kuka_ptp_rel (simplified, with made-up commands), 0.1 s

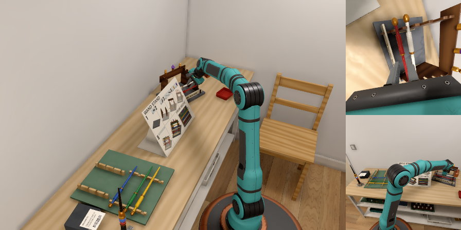R joints 47 14 93 19 48 52, 663 -570 894, 47 -16 -87, 82 -27 50, 19. Camera -17 1121 2004, 34 -72 -60, -90 -44 2

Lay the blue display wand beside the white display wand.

PTP_REL {A1 -0.11, A2 -2.21, A3 2.51, A4 0.11, A5 -0.19, A6 -0.43}
